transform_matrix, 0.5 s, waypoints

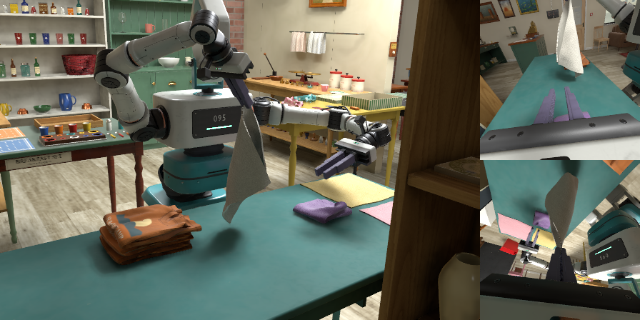R 425 -89 1153, -22 63 -75, -94 -33 0, 3. L 499 150 932, -1 -94 -34, -100 2 0, 24. Base. Camera 1396 -782 1350, -79 55 -29, 57 82 2
right matrix: 0.249 -0.943 -0.222 0.425 -0.703 -0.334 0.628 -0.089 -0.667 0.000 -0.745 1.153; gripper: 0.003
left matrix: -0.004 -1.000 -0.015 0.499 -0.342 0.015 -0.940 0.150 0.940 0.001 -0.342 0.932; gripper: 0.024
base: 0.000 0.000 0.000

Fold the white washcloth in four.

right matrix: 0.247 -0.943 -0.222 0.426 -0.702 -0.332 0.630 -0.089 -0.668 0.000 -0.745 1.153; gripper: 0.000
left matrix: -0.004 -1.000 -0.015 0.499 -0.342 0.015 -0.940 0.149 0.940 0.002 -0.342 0.932
